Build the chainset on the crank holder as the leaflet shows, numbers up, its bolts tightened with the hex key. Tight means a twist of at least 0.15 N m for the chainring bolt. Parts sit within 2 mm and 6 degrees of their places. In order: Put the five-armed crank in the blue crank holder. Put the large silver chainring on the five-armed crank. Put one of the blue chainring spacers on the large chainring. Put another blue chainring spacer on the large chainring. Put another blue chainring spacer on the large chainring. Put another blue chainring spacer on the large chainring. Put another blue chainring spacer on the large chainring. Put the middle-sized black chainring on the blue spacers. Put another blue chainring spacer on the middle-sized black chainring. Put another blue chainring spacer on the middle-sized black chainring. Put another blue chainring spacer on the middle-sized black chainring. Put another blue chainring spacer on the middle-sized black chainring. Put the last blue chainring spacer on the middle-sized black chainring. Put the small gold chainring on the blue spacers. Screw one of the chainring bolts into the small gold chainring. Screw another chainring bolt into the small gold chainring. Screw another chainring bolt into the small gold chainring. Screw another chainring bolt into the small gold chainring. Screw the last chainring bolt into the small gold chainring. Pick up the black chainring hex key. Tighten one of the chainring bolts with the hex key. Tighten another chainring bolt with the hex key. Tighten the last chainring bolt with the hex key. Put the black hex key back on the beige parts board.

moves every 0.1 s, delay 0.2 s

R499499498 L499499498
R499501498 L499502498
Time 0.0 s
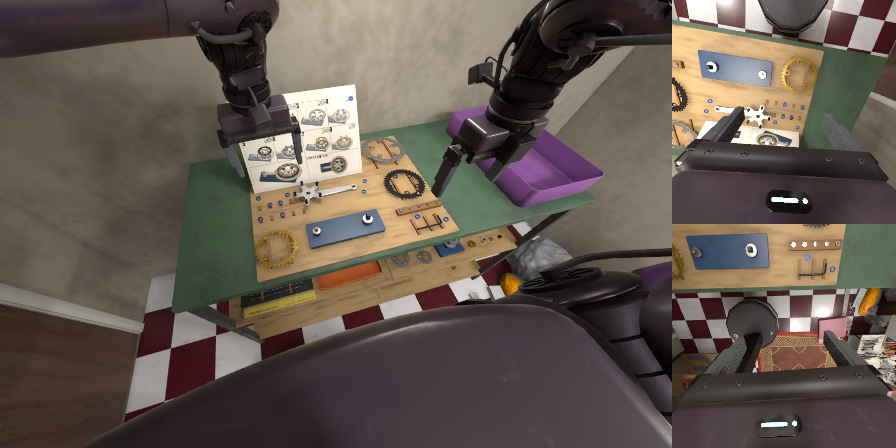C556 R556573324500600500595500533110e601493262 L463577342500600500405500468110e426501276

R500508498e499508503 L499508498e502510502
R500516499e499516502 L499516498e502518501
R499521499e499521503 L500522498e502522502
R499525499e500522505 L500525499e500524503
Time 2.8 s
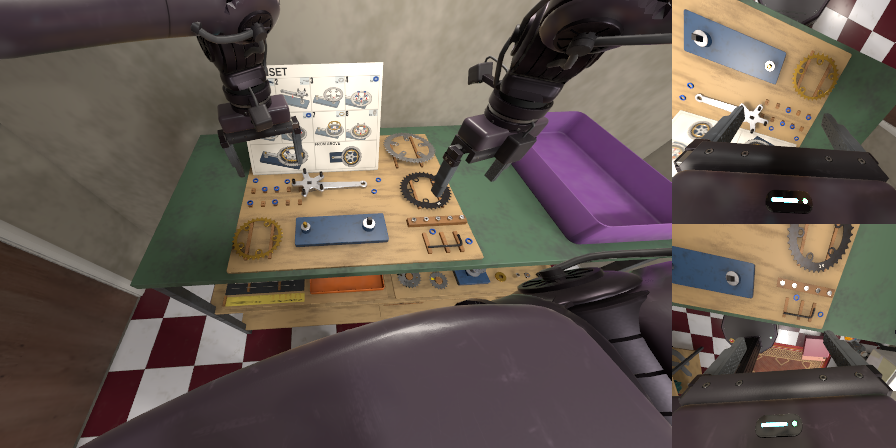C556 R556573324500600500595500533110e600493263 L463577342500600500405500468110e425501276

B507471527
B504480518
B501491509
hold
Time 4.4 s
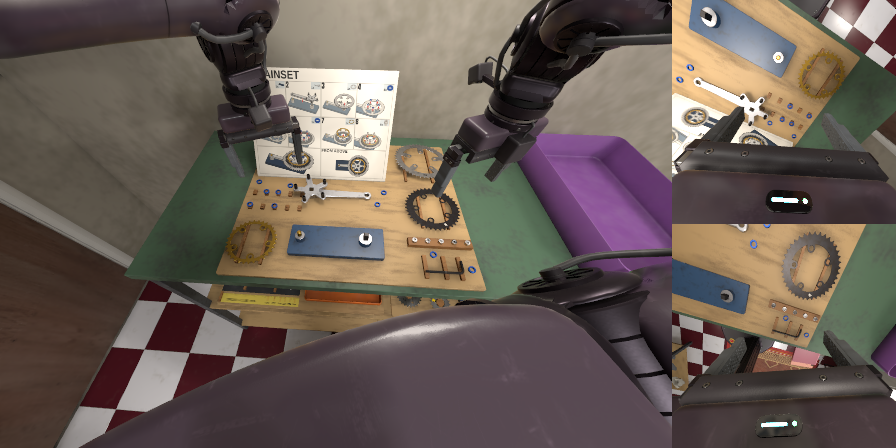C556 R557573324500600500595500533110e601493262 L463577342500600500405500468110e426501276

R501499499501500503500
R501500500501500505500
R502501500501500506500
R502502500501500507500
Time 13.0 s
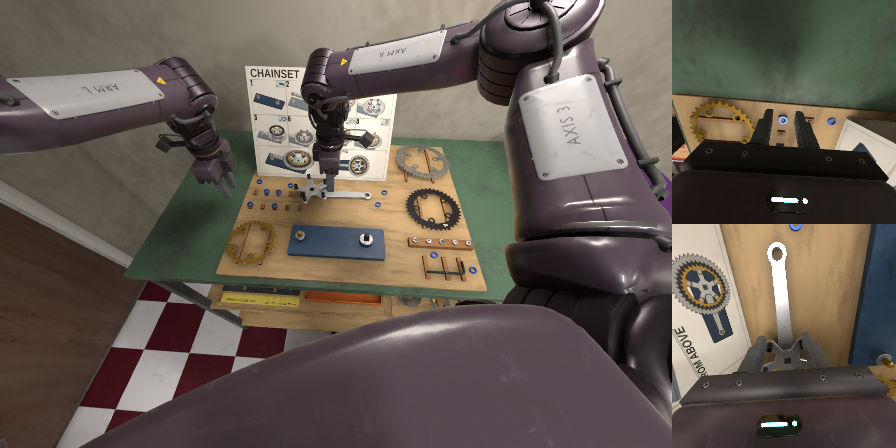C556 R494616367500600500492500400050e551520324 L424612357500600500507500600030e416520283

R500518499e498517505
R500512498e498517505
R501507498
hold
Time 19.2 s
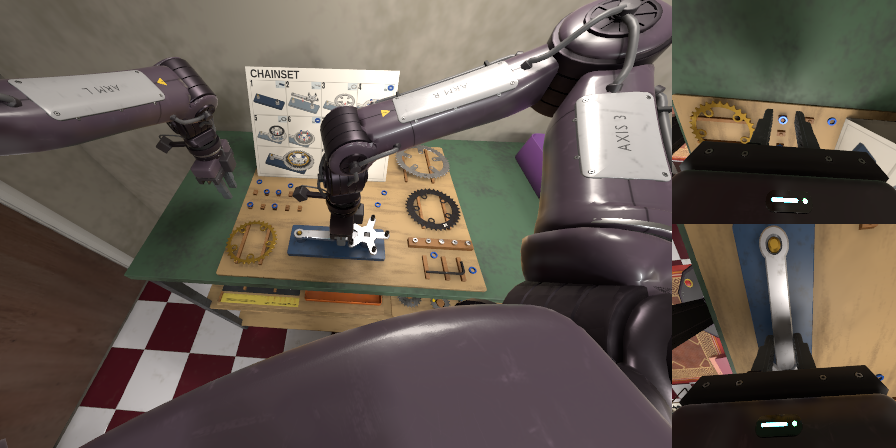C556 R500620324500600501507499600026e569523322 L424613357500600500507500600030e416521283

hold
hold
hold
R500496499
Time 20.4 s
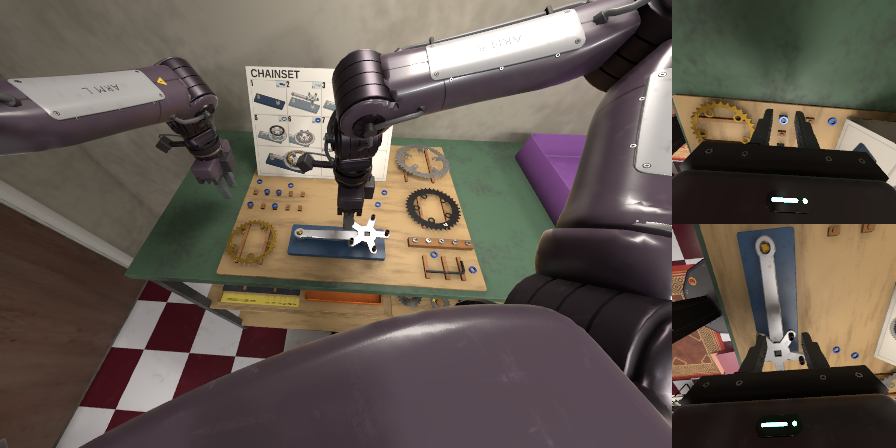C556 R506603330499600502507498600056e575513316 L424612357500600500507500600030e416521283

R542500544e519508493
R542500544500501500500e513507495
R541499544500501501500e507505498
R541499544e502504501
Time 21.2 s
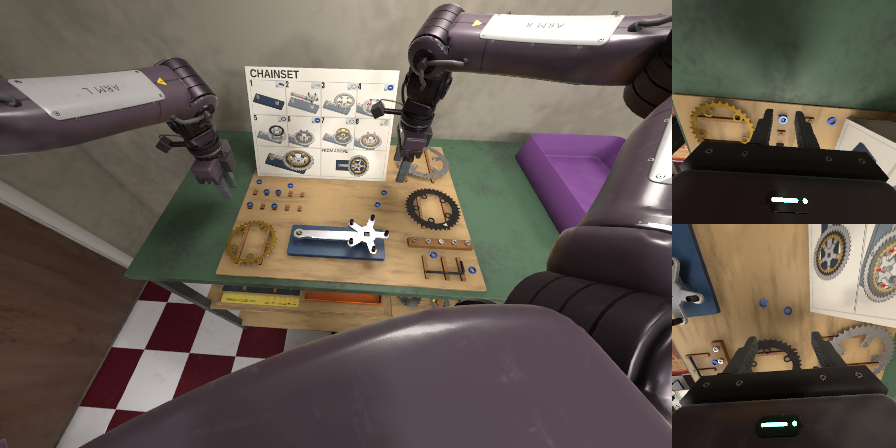C556 R542602370496600499510502600076e588518311 L424612357500600500507500600030e415521283

R540502544500501500500e470508519
R535506539501501500500e467512521
R525513529501501500500
R518517521
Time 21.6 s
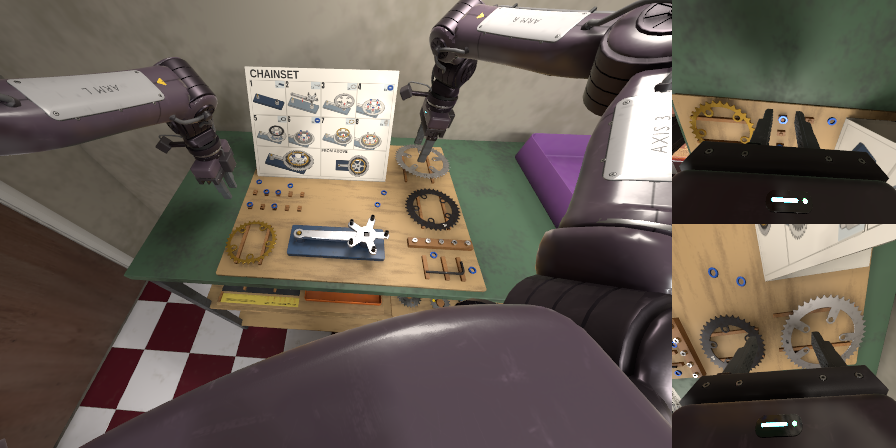C556 R560603389495600498511503599076e580520316 L424612357500600500507500600030e415521283

R517519518
R514517515500500500500e465537518
R508515510e466542515
R501510503501500500500e478530509
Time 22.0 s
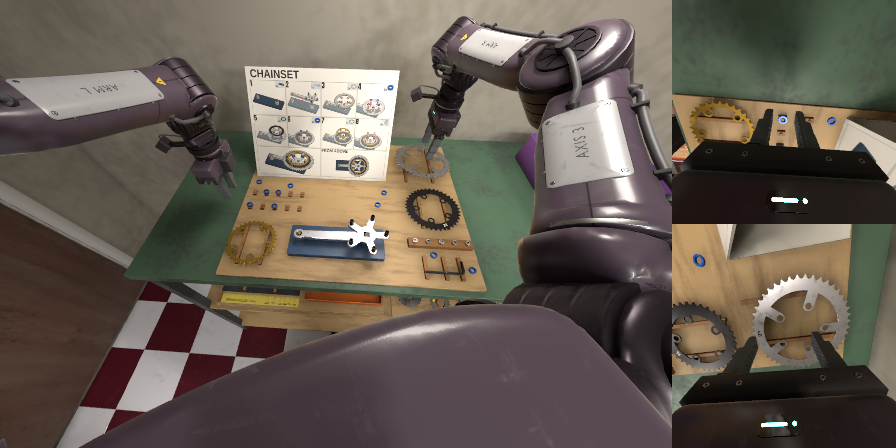C556 R570611400494600498512503599076e569528324 L424612357500600500507500600030e415520283

R499503499e489514503
R500499496e496504501
Re497503501
hold
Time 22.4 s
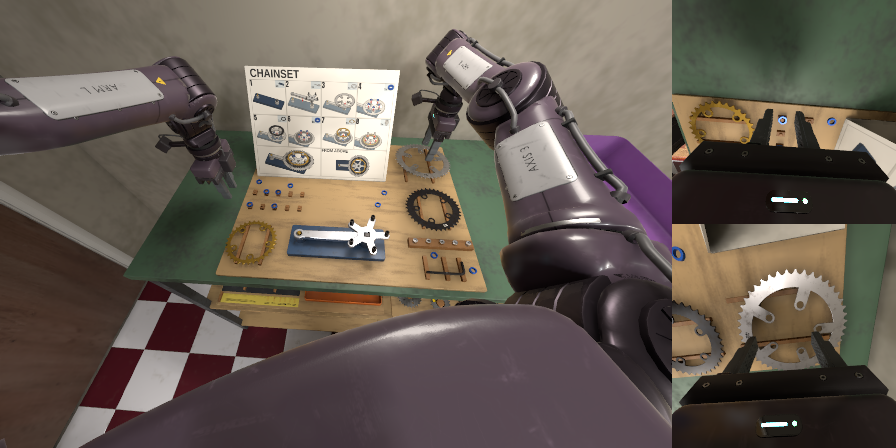C556 R571615402494600498512503599076e560539327 L424612357500600500507500600030e415520282

hold
hold
hold
hold
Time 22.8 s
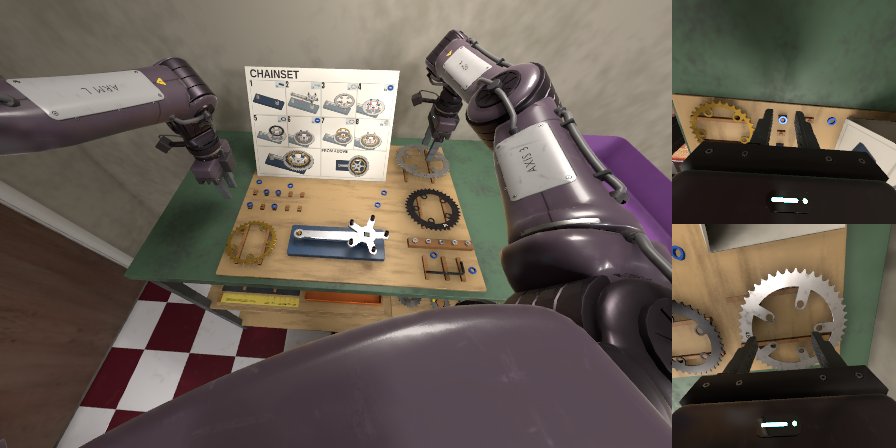C556 R571615402494600498512503599076e560540328 L424612357500600500507500600030e415521282

R502498494
hold
hold
hold
R499511495e503504500
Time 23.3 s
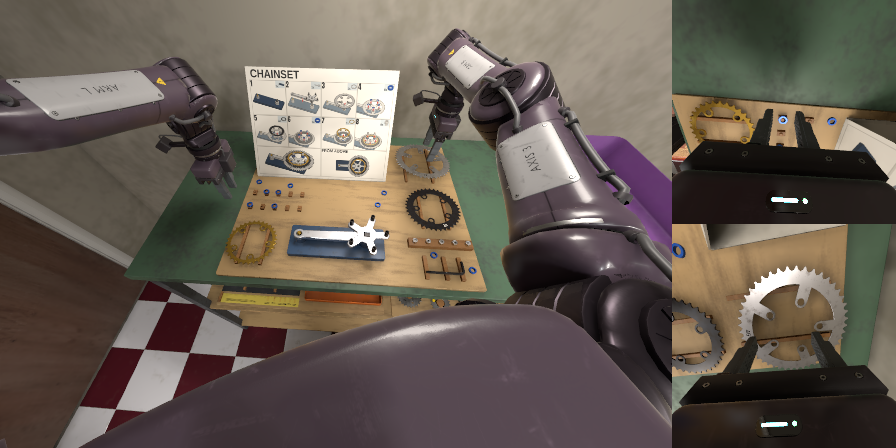C556 R572615402494600498512503599076e561539327 L424612357500600500507500600030e415521283

R498522494e508506499
R499523494
R499518496
R499512497
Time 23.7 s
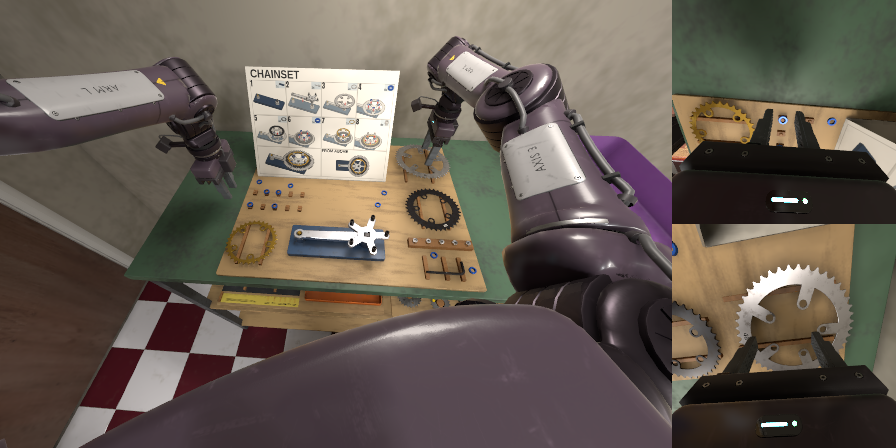C556 R572620401494600498512503599076e564540327 L424612357500600500507500600030e415521283

R498507496
R499503496
R500501496501501500519
R499500497
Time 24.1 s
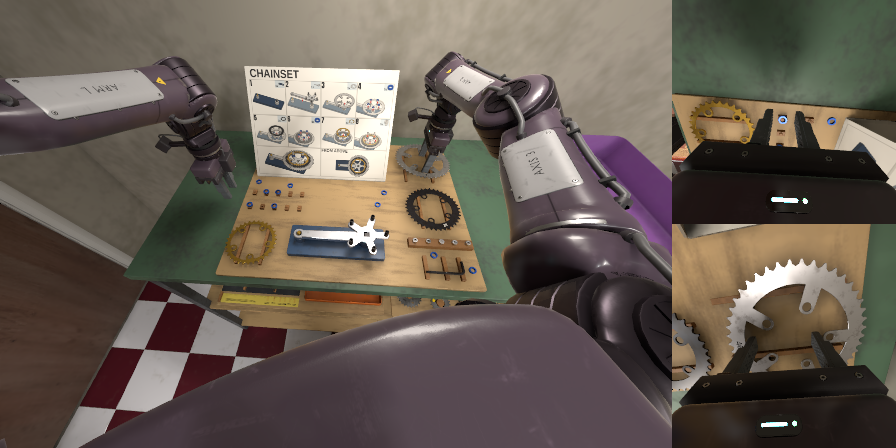C556 R572627401494600498512503599076e564543327 L424612357500600500507500600030e415520282

R499499498500500500500
hold
hold
hold
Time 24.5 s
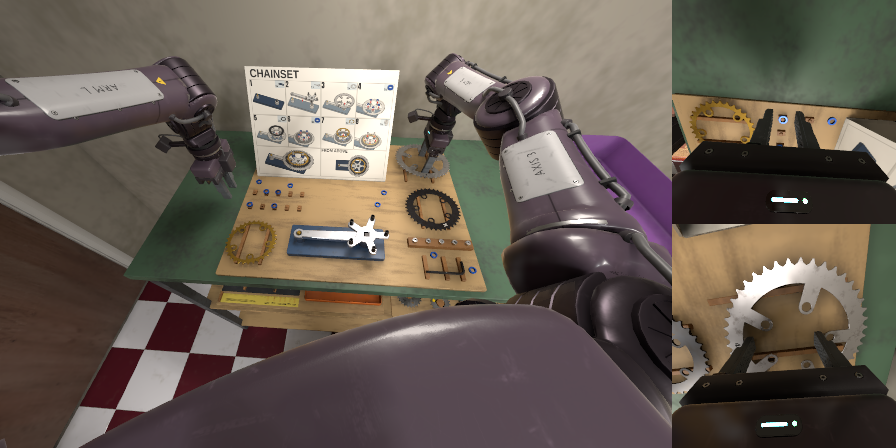C556 R572627402494600498512503599090e563544327 L424612357500600500507500600030e415520283

hold
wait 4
R498499495
hold
hold
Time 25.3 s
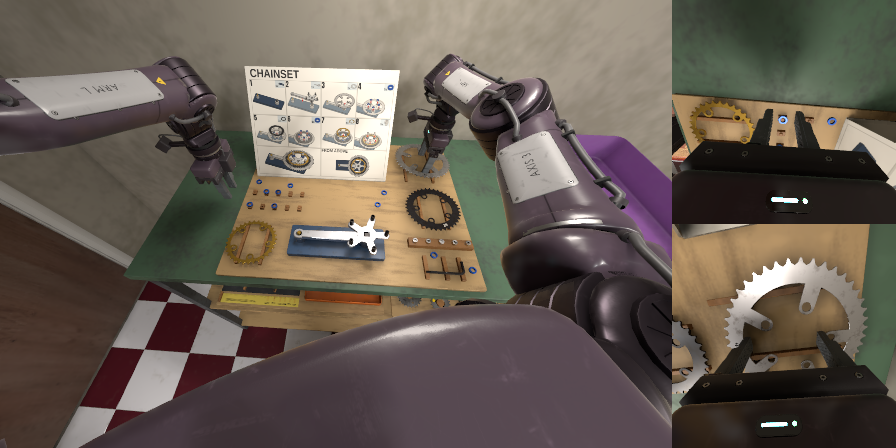C556 R572627402494600498512503599091e563544327 L424612357500600500507500600030e415520282

hold
R498493496
R498486495
R497469489
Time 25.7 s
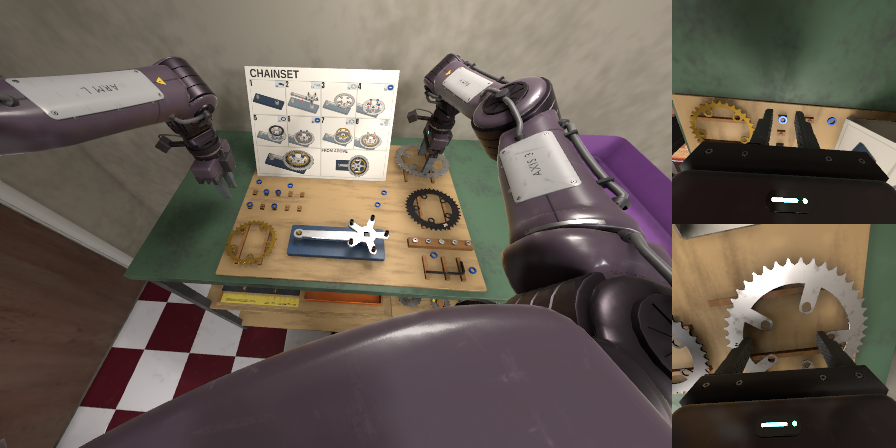C556 R571627402494600498512503599091e564544327 L424612357500600500507500600030e415520282

R495456480500501500500
R491457469
R488465461500501500500
R486471458501502500500
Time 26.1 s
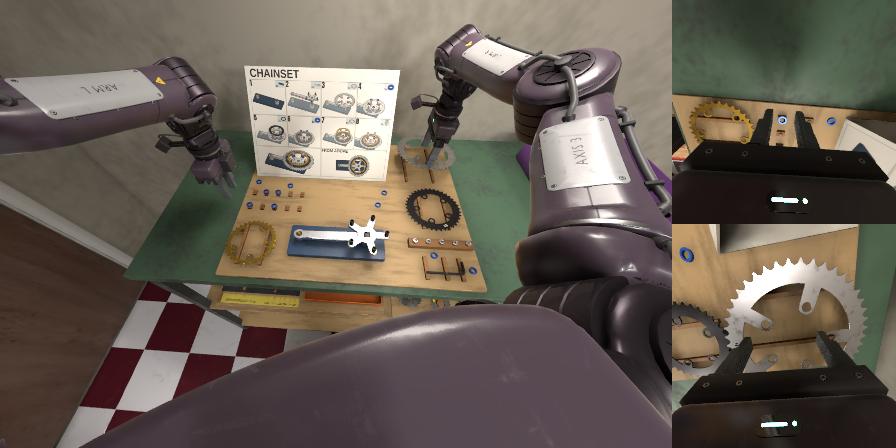C556 R569611394494600498513503599091e577531321 L424612357500600500507500600030e415520282

R481482454500502499500e534489475
R477492450500503499500e528492477
R470496447500504499500e522496480
R463498444500505499500e516500485
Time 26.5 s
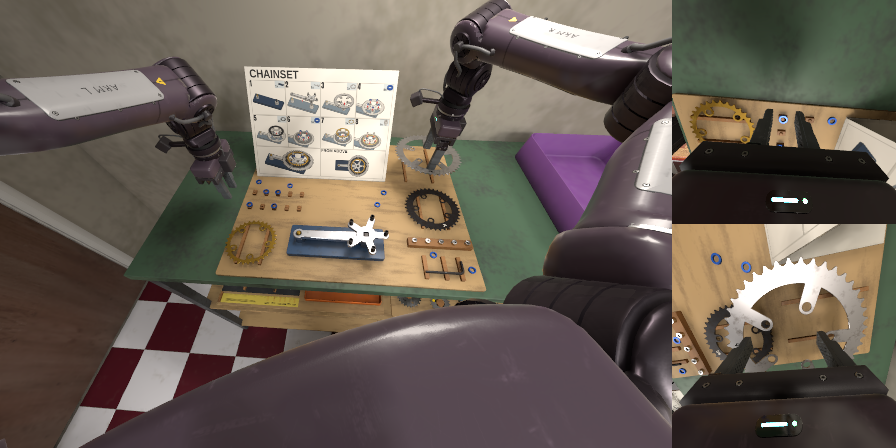C556 R562604378495600499516501599091e592527312 L424612357500600500507500600030e415521283

R459498445500505499500e508499492
R458498449500505499500e499493498
R459499452500505499500e493490503
R459499453500505499500e486484506
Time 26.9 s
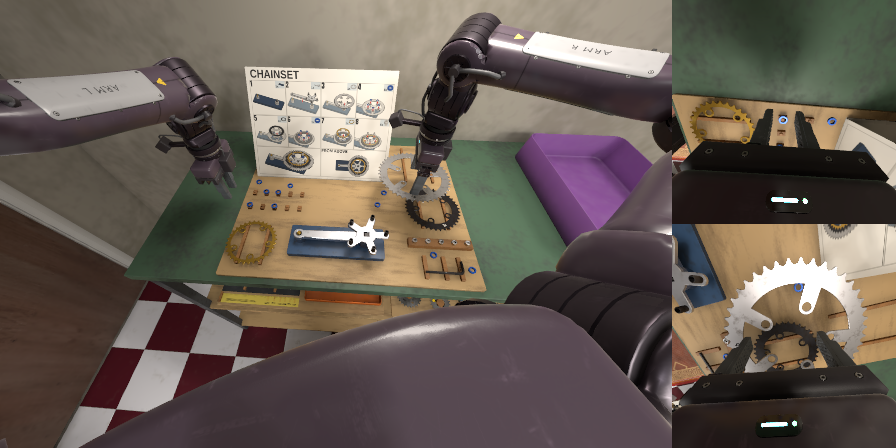C556 R546603355497600501523500597091e601526304 L424612357500600500507500600030e415521283

R459499454500506499500e481481509
R460499453500506499500e477484512
R461502455500505499500e473486515
R464507458500504499500
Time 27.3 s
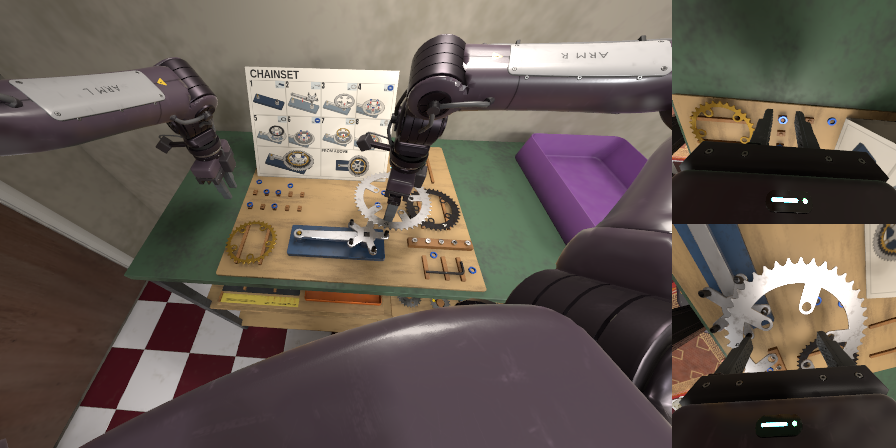C556 R529603335500600502532498595091e596520305 L424613357500600500507500600030e415521283

R471511467500503499500
R483514480499502500500
R492512491499501500500
R497505496
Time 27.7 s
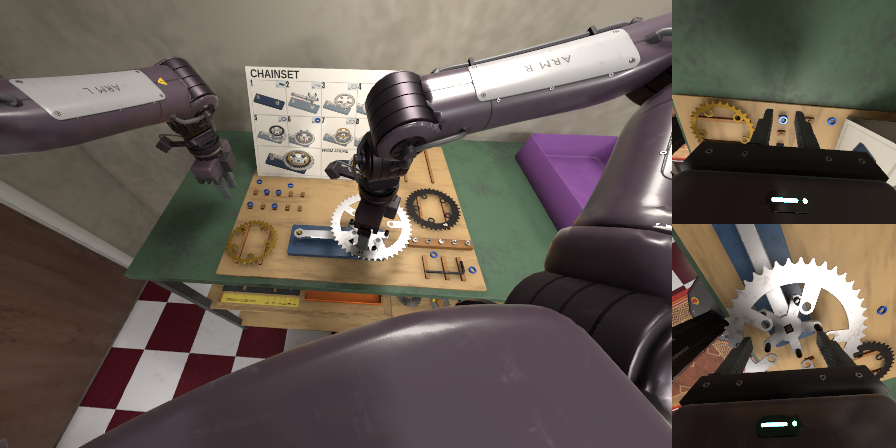C556 R515607320502600503537496593091e585515312 L424612357500600500507500600030e416521283

hold
hold
hold
hold
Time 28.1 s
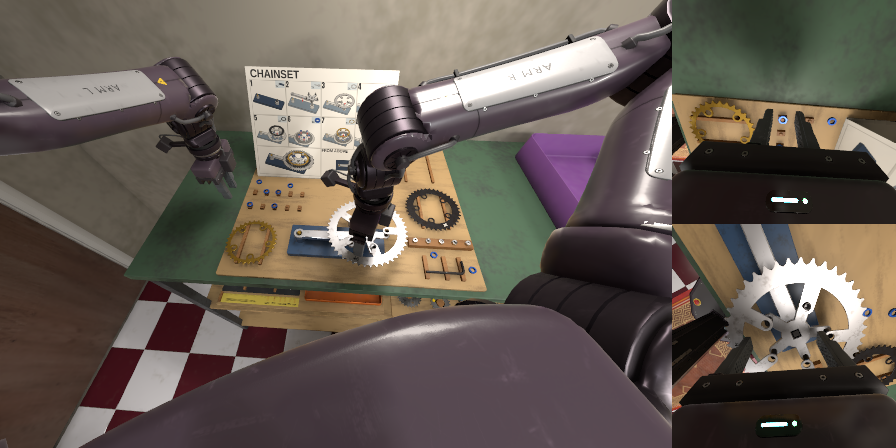C556 R514609318502600503538497593091e582516314 L424612357500600500507500600030e416521283

hold
R500499499
R502500500
R502501501501501500500
R501503500
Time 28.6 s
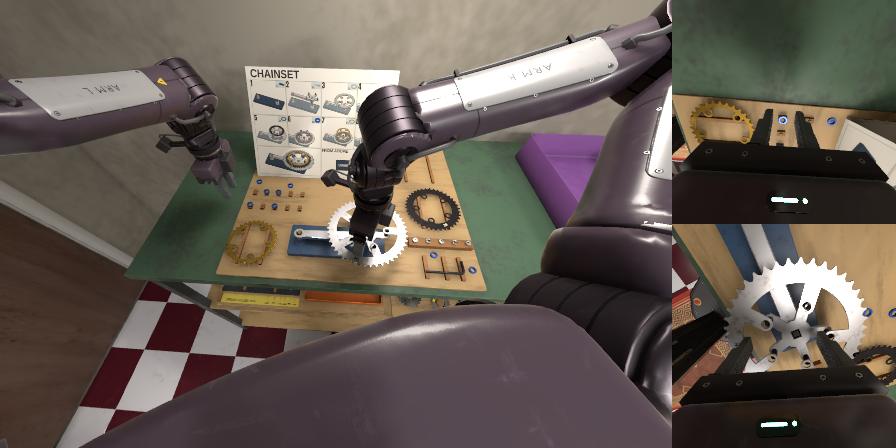C556 R514610319502600502537497593091e582516314 L424612357500600500507500600030e416521283

R500504499
R499504498
R499503498
R500503499
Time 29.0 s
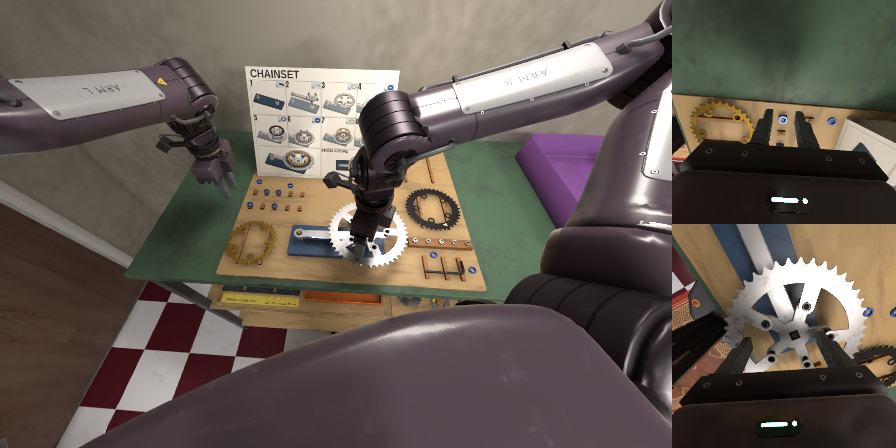C556 R515612319502600503538497592091e583517314 L424612357500600500507500600030e416521283

R500504499
R499504499
R499502499
R499500498
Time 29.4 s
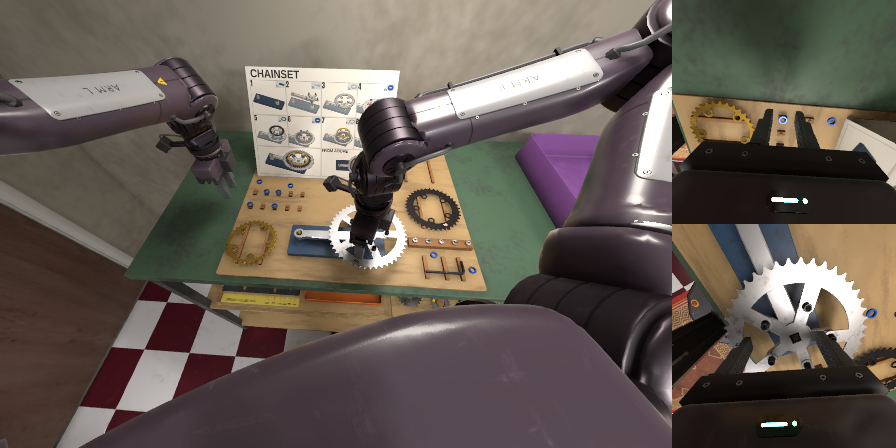C556 R515614319502600503538497592091e582518315 L424612357500600500507500600030e416521283

hold
hold
R500500498500499501490
R500500498499499501490
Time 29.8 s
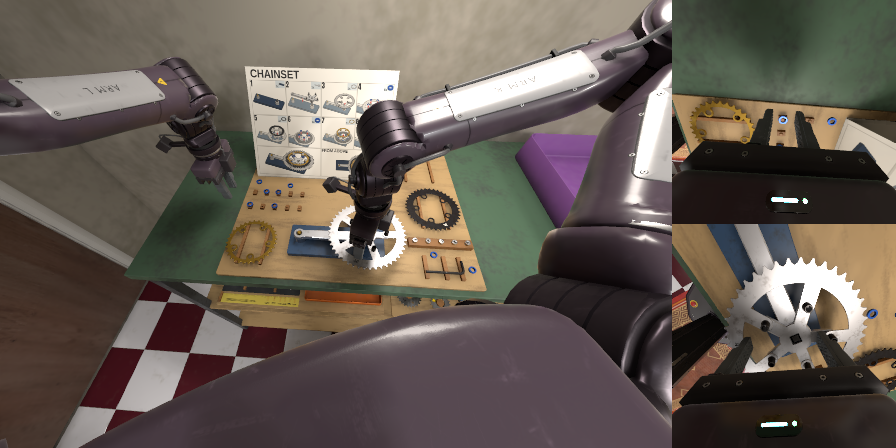C556 R514614319502600504538496592091e582518315 L424612357500600500507500600030e416521283

R499500499499500500490
R499500498500500500490
R499500498500500500496
hold
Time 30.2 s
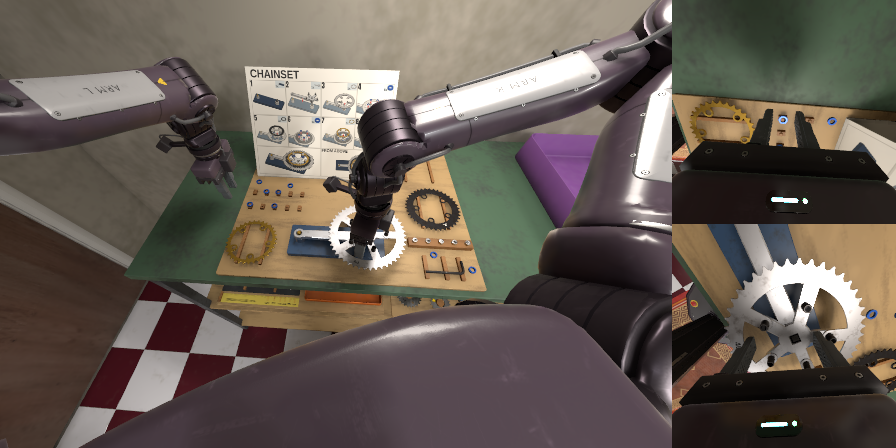C556 R514614319502600504538496592076e582518315 L424612357500600500507500600030e415521283

R500499498
R500492499
R502484500e504492494
R511480505499498500500
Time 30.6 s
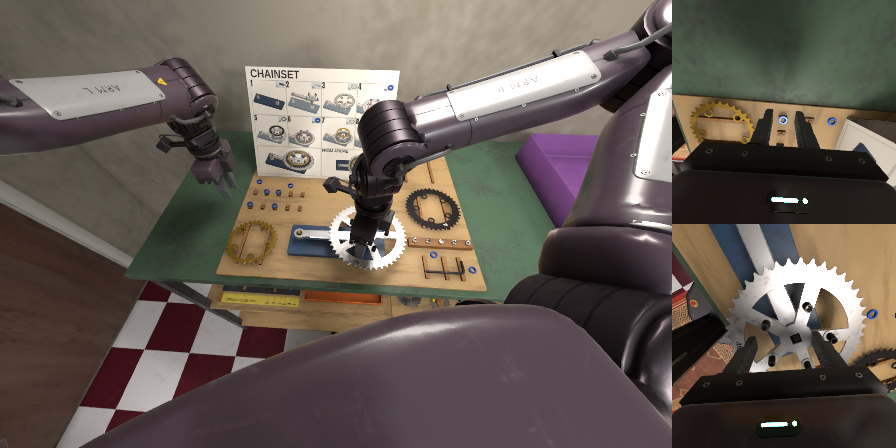C556 R515613319502600504538496592077e582518315 L424612357500600500507500600030e416521283

R523481513499496500460
R537488523499494500460
R549496531499492500460
R554499534500491500500e534518476
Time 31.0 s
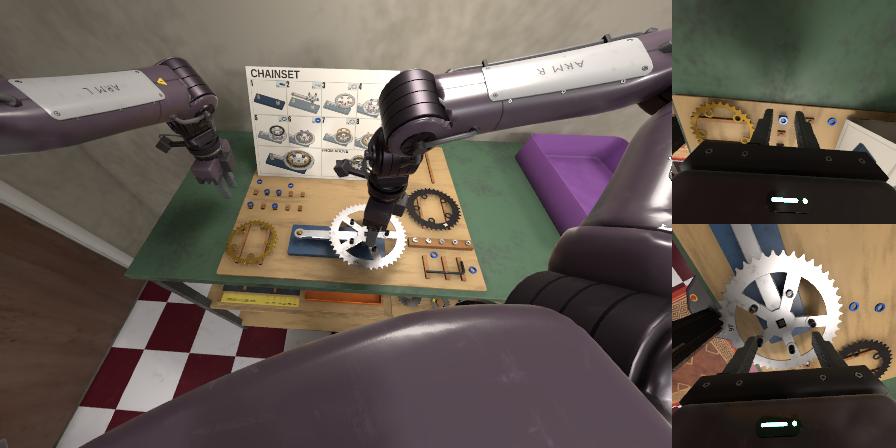C556 R522606324501600503534497594077e589517310 L424612357500600500507500600030e416521283

R555500534500491499462e528516478
R555502534500491499500e519512482
R554505533500492499500e513507486
R552512532500492499500e508507492
